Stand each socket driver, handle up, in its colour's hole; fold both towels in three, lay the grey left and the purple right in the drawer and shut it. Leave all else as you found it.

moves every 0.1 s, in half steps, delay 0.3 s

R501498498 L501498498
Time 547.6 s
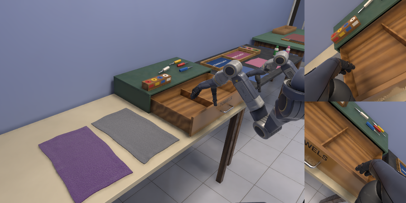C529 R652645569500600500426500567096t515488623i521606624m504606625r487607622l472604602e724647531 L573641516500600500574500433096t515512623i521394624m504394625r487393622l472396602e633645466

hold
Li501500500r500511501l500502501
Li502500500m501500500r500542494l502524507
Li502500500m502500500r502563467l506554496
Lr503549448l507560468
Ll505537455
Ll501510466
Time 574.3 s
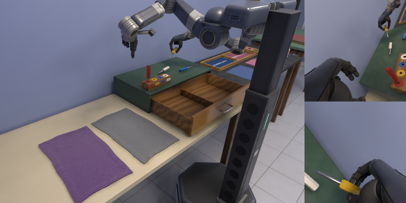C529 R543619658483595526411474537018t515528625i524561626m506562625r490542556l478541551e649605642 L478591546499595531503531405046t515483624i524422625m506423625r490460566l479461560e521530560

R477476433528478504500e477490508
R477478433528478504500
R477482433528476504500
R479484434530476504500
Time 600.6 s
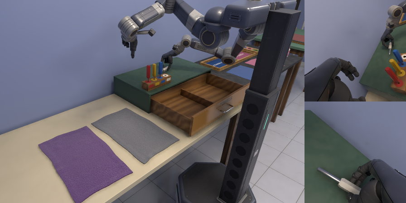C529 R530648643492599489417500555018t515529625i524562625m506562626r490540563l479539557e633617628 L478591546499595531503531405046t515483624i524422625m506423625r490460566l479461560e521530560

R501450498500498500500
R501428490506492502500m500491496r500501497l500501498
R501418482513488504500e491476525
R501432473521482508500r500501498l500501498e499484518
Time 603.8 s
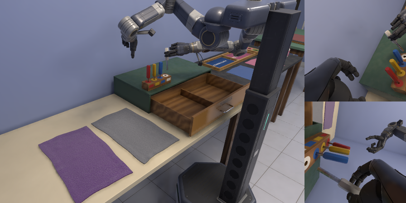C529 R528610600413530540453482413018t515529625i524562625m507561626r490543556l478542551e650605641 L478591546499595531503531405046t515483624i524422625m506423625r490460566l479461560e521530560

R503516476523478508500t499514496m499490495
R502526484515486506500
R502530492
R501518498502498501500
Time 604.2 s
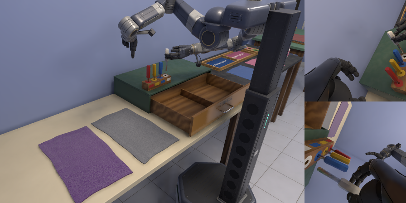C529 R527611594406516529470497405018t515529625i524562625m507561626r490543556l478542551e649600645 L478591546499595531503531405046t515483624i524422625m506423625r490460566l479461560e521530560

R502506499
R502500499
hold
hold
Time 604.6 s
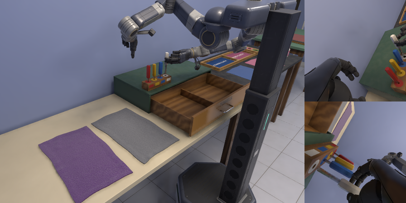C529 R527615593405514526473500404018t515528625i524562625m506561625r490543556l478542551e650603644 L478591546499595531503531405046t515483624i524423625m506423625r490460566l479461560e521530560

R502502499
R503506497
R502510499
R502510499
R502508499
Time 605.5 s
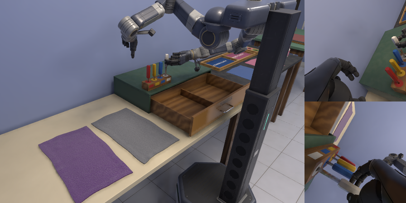C529 R527618593405514526473500404018t515528625i524562625m506561625r490543556l478542551e651605642 L478591546499595531503531405046t515483624i524423625m506423625r490460566l479461560e521530560

R502510499
R502510499
R502510499
R502510499
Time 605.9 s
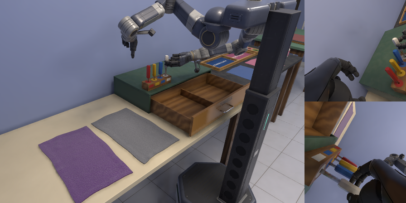C529 R527620593405514526473500404018t515528625i524562625m506561625r490543556l478542551e651606641 L478591546499595531503531405046t515483624i524422625m506423625r490460566l479461560e521530560

R502510499
R502510499
R502510499
R502510501
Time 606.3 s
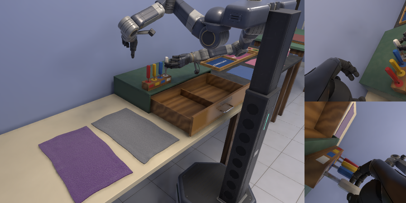C529 R527623593405514526473500404018t515528625i524562625m506561625r490543556l478542551e652608639 L478591546499595531503531405046t515483624i524422625m506423625r490460566l479461560e521530560

R502510501
R502510499
R502510499
R502510499
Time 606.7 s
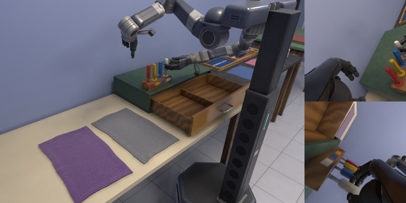C529 R527625593405514526473500404018t515528625i524561625m506561625r490543556l478542551e653609638 L478591546499595531503531405046t515483624i524422625m506423625r490460566l479461560e521530560

hold
hold
hold
R502500501500500500500
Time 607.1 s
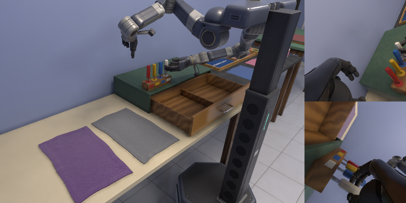C529 R528627593404514526474500404018t514528625i524561625m506561625r490543556l478542551e653611636 L478591546499595531503531405046t515483624i524422625m506423625r490460566l479461560e521530560

hold
hold
R502500499
R502498499
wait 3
Rt501514497 L506498502t500501501i500499500m500499500
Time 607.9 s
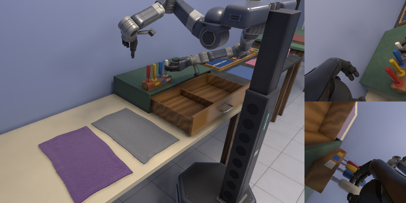C529 R528627593405514526474500404018t514528625i524561625m506561625r490543556l478542551e653611636 L478591546499595531503531405046t515483624i524423625m506423625r490460566l479461560e521530560

R502502501t500507498i500498499m500496498 L521498514496496499500t500503501i500497500m500497500
R502504501500502500500t499500500i500501500m500501500 L539500532494490498500t500503500
Rt500499500i500502500m500502500 L558502552490486497500
R508500500t501498500i500503500m500503500 L573504564487484496500e607508569
R522490496t501497500i500504500m500503500 L580508570484482498500e629530573
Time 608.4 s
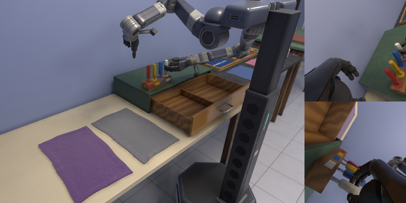C529 R527627593405514527473500404020t514527625i524562625m506561625r490543556l478542551e653611636 L482591549498596529507529405051t515486625i524420625m506421625r490460566l479461560e527529564

R536478491498502499500t501492499i500509500m500510500r500499502l500499501 L580512570484480498500e641554566
R543472495491508495500t501487499i500515500m500516500r500497504l501497503 L580518570487480496500e651568553
R541474503483516493500t501490500r501497505l501498505 L579522568487482496500e656566529
R531478509479520492500r500499506l500500504 L577526567487482496500e662558506
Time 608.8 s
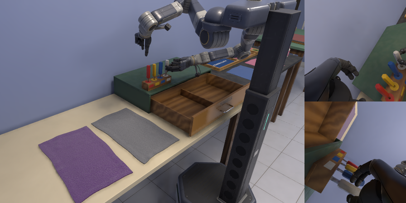C529 R532625592405514528472499404029t514523625i524567625m506567625r490543557l478541552e657610636 L498593564498598518521518404052t515487624i524420625m506420625r490460566l479461560e554535579

R521484514478522490500l500500502 L577532567488482497500e661556483
R516488517476524489500i500501500r500501503l500500502 L572534564488484497500
R514488516476526489500r500500502 L565534558488484497500e620558457
R514486516476524489500r500500502l501500502 L550528543492488498500e587560462
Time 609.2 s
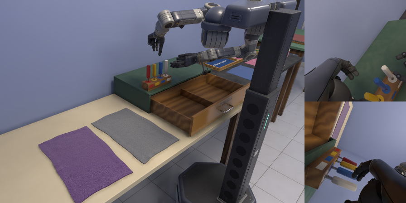C529 R539621596412527539456486411052t515513625i524580625m506580625r490540564l478539557e665611632 L517600581499600506536506407052t515487624i524420625m506420625r490460566l479461560e589548581

R516486517474524489500 L532520526494492498500e551540473
R516488517476524489500 L515510513e525518486
R514486518476524489500l500500501
R514486518476526489500
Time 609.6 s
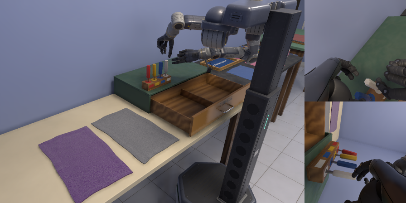C529 R543619600422541547441475423052t515513625i524580625m506580625r490540566l479539559e668615626 L526605589500600500544500410052t515487624i524420625m506420625r490460566l479461560e609559573

R515486519476526489500
R516486517475524491500
R516486517475524491500
R515486519476524489500
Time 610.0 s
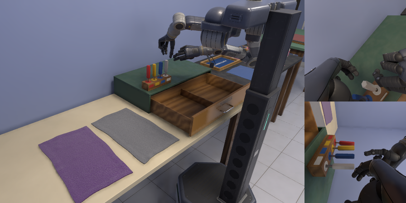C529 R547617605435556551426468441052t515513625i524580625m506580625r490540566l479539560e667619620 L527606590500600500544500410052t515487624i524420625m506420625r490460566l479461560e610560573

R513486520476524489500e469528456
R513486520476524489500
R515488519476526489500
R515488519476526489500
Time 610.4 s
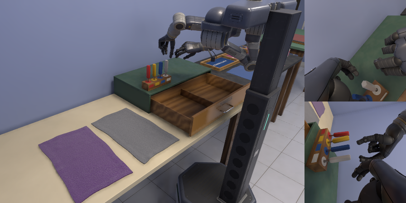C529 R550614610449570550414465462052t515513625i524580625m506580625r490540566l479539560e663625613 L527606590500600500544500410052t515487624i524420625m506420625r490460566l479461560e610560573

R517488521477524487500
R517490521477524487500
R517488521476524489500
R516486523475526491500
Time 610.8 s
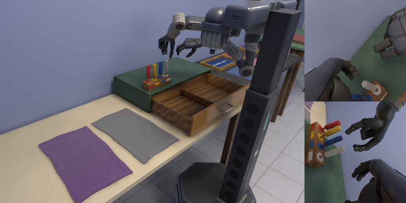C529 R554612614465583543406468486052t515513625i524580625m506580625r490540566l479539560e652630604 L527606590500600500544500410052t515487624i524420625m506420625r490460566l479461560e610560573

R516486523476526489500
R514488523476524489500
R514488523476524489500
R517488521476524489500
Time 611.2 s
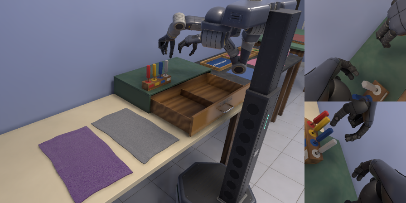C529 R559610619479593531404475509052t515513625i524580625m506580625r490540566l479539560e644626616 L527606590500600500544500410052t515487624i524420625m506420625r490460566l479461560e610560573

R517488521476524489500
R516488523476524489500
R514488523478524490500
R514490518480520490500
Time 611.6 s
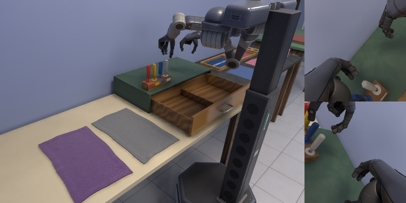C529 R563608624491598516406487531052t515513625i524580625m506580625r490540566l479539560e638621624 L527606590500600500544500410052t515487624i524420625m506420625r490460566l479461560e610560573

R511492513484516491500
R507496506491510495500
hold
hold
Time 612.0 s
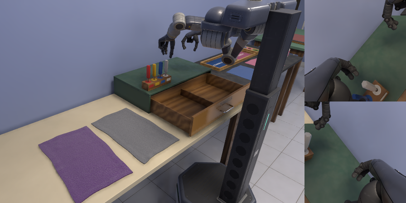C529 R566606628500600501411499546052t515513625i524580625m506580625r490540566l479539560e633617628 L527606590500600500544500410052t515487624i524420625m506420625r490460566l479461560e610560573

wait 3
R497500497
L499498498
hold
hold
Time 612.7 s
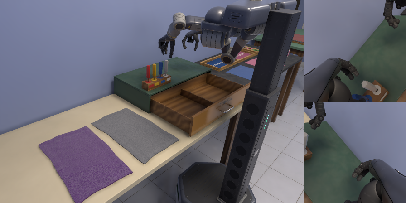C529 R566606628500600500412500547052t515513625i524580625m506580625r490540566l479539560e633617629 L527606590500600500544500410052t515487624i524420625m506420625r490460566l479461560e610560573

L501500496
B499501500
B498506500
B495512500
B493518500
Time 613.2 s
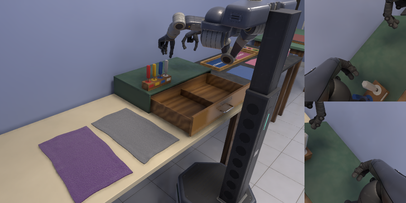C529 R566606628500600500412500547052t515513625i524580625m506580625r490540566l479539560e633617628 L527606590500600500544500410052t515487624i524420625m506420625r490460566l479461560e610560573

B490524500
B488530500
B485535500
B483540500
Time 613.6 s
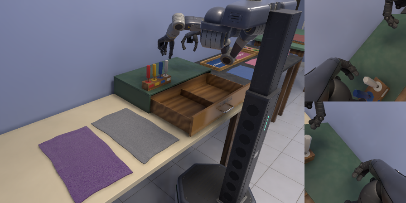C529 R563606623500600500412500547052t515513625i524580625m506580625r490540566l479539560e629617621 L524606584500600500544500410052t515487624i524420625m506420625r490460566l479461560e607560566

B481545500
B480549501
B478553501
B476557500
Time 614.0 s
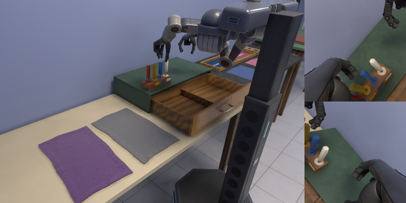C529 R555606604500600500412500547052t515513625i524580625m506580625r490540566l479539560e622617604 L516606565500600500544500410052t515487624i524420625m506420625r490460566l479461560e600560548

B475560500
B474562500
R501498496 B474564500
B473565500
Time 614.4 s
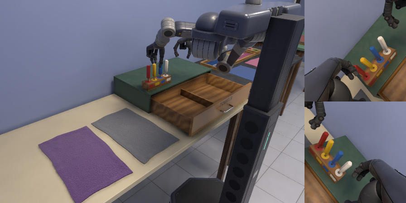C529 R546606582500600500412500547052t515513625i524580625m506580625r490540566l479539560e612617579 L507606543500600500544500410052t515487624i524420625m506420625r490460566l479461560e589560523

B473566501
B472566501
B473566500
B473565500
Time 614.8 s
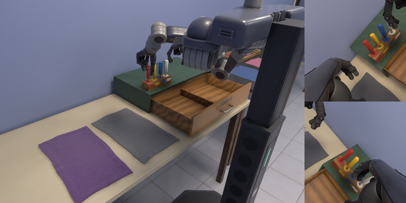C529 R534606554500600500412500547052t515513625i524580625m506580625r490540566l479539560e600617550 L495606515500600500544500410052t515487624i524420625m506420625r490460566l479461560e577560495

B474564500
B474562500
B475559500
B477555501
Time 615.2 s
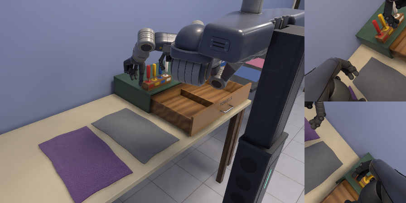C529 R522606524500600500412500547052t515513625i524580625m506580625r490540566l479539560e588617521 L483606486500600500544500410052t515487624i524420625m506420625r490460566l479461560e565560466

B479552501
B480548500
B482543500
B484538500
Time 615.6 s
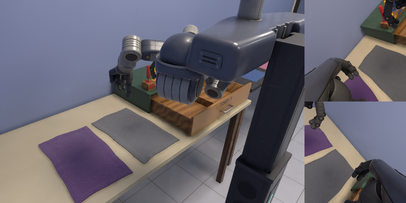C529 R511606498500600500412500547052t515513625i524580625m506580625r490540566l479539560e577617497 L472606460500600500544500410052t515487624i524420625m506420625r490460566l479461560e555560441

B486533500
B489528500
B491522500
B493516500
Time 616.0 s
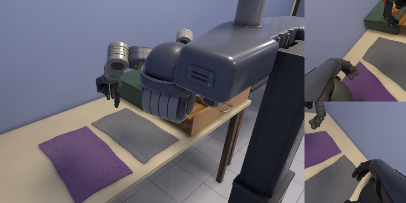C529 R503606480500600500412500547052t515513625i524580625m506580625r490540566l479539560e570617479 L464606441500600500544500410052t515487624i524420625m506420625r490460566l479461560e547560424

B496510500
hold
hold
hold
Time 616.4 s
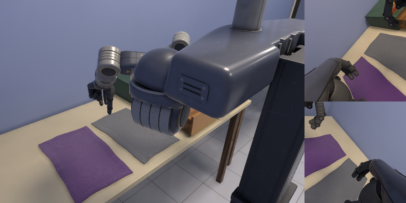C529 R499606471500600500412500547052t515513625i524580625m506580625r490540566l479539560e567617472 L461606432500600500544500410052t515487624i524420625m506420625r490460566l479461560e544560416

R502504499 L502504499
R502516494e500518500 L502516494e500518500
R500532494e498534501 L500532494e498536501
R499544496e500544500 L499544496e498546501
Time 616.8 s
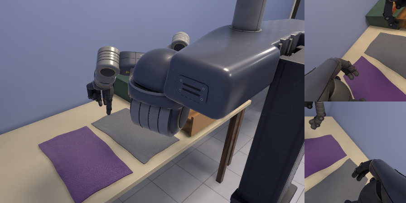C529 R500607472500600500412500547052t515513625i524580625m506580625r490540566l479539560e567617471 L461606433500600500544500410052t515487624i524420625m506420625r490460566l479461560e544560416

R498546499e503546497 L498548499e498546501
R500544500e502544499 L501544498e498542501
R502532499e496536507 L501532496e498536501
R501514496e494520507 L501516496
